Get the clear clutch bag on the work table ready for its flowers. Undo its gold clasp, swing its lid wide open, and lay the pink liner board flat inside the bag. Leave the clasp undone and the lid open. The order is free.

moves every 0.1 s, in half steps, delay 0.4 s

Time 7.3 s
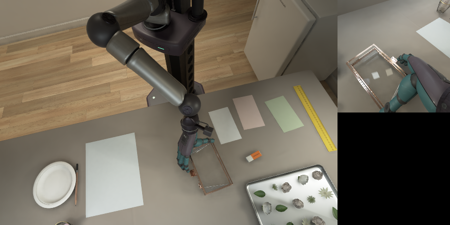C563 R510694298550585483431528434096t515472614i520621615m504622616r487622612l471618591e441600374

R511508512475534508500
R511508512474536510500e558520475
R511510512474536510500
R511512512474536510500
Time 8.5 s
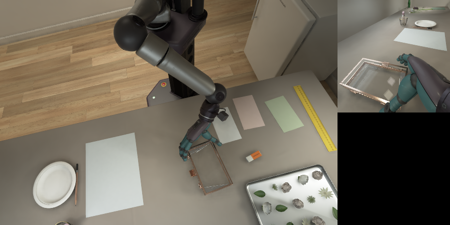C563 R512694301522577441406502467096t515472614i521621614m504622616r487622612l471618591e462602369

R499502502t500512507
R498502503i500487508m500487508r500487508l500489509
Ri500488505m500488504r500488504l500491506
Rt500501501i500494503m500494502r500494502l500495503
Rt500492495i501500500m500495500r500501500l500497502
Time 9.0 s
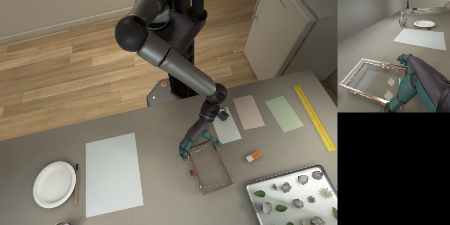C563 R512694301521577440405501468096t515473615i521619616m504620617r487620614l472616593e462602369

Rt500503501i500501500m499500500r500501500l500498501
Rt500515504i500496501m500498500r500499500
Rt500523507i499492502m500496501r500497501l500498501
Rt500520505i499491502m500495501
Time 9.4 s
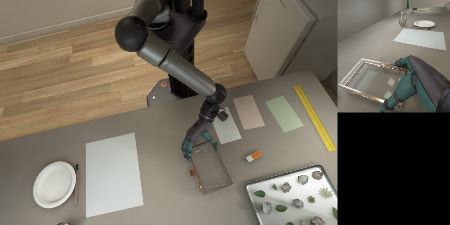C563 R512695301521577440405501468096t515481620i521605624m504604625r488608621l472603603e462602368

Ri499490503m500492501r500496501l500499501
Rt499517504i500490503r500495502
R497500500499500502500m500491501r500494502
R499498502498500506500t498515503i500488503
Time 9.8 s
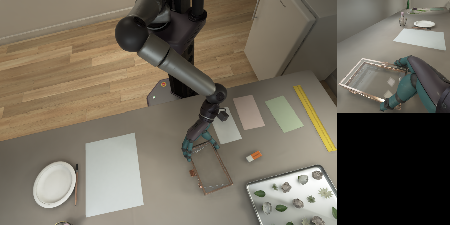C563 R512695301521577440405501468096t516484621i521605624m504605625r488610620l472601604e462602368

R503492502494500513500
R507486503490500525500
R512482504487500536500
R515478507483502543500
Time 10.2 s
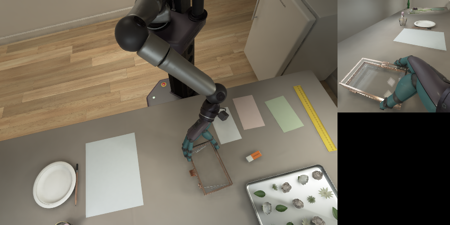C563 R512694301521577440406501467096t516485622i522606624m504605625r488610621l472599605e462602368

R518478507483502547500t496515503m501490501r500497501
R521478509483502550500
R522480510483502550500
R522482510483500550500t495514503
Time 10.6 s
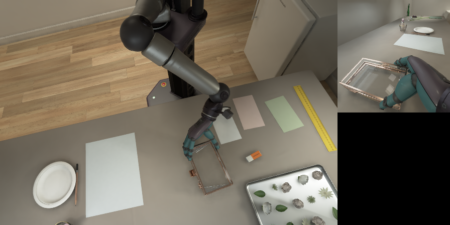C563 R513693302514576437406490467096t517485622i522606624m504605625r488607621l472599605e468602368

R525484510480500551500
R527486511482500552500
R528488512482500552500
R528490512483500550500e593540518
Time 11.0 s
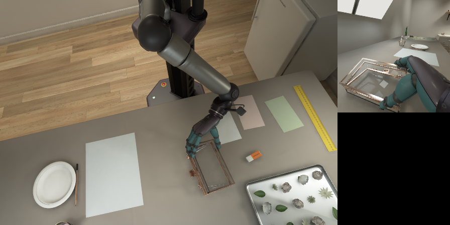C563 R515690302495572430412464469096t516485622i522606624m504605625r488607622l472599605e480604368

R528494512483500550500e604534530
R530496514483500550500e614534540
R526498513483500543500e601532540
R517498508
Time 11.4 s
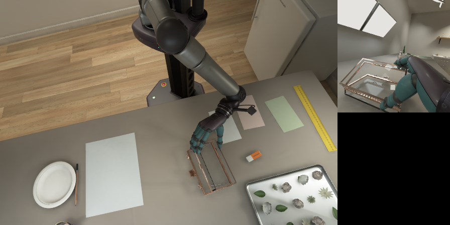C563 R518687303477561424425439474096t516485622i522605624m504605626r488606622l472599605e493609369

Rt496514503i499488504
R502500504
hold
hold
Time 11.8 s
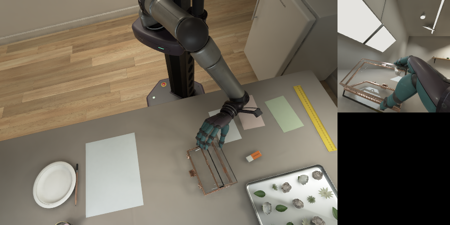C563 R522685305463546419444419480096t515485622i522605624m504605626r488607622l472599605e509613374

Rt499499499i501504498m500500501r499497500
Rt499493497i501503499m500499500r499496501
Rt499492497i501504498m500499500
Rt501492497i500504499
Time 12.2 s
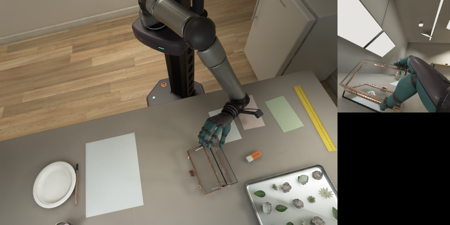C563 R523685305460541418449416483096t515485622i522606624m504605626r488607622l472599605e513614376

Rt500492496i500501499
Rt499493496i500502499
Rt498494496i499500500
Rt499496497i499497501
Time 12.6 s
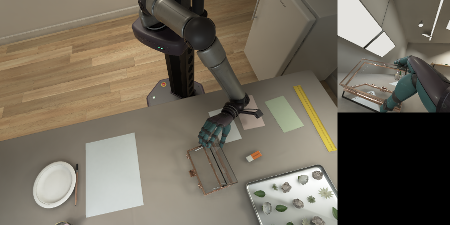C563 R523685305460541418449416483096t514479619i523609623m504606626r487606622l472599605e513615376

Rt500498499i500498501
hold
hold
R514494508500496500500i500501500e517496511
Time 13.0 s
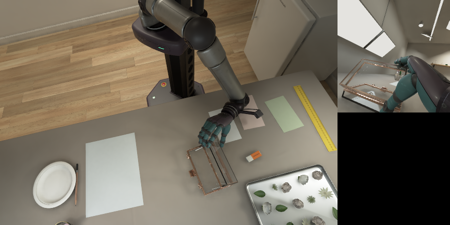C563 R523685305460541418449416483096t513472615i522610622m504606626r487606622l472599605e513615376

R528488517500494500500e531486522
R541482522500492500500e537484527
R545482523500490500500e541480532
R547484525500490500500e544484535
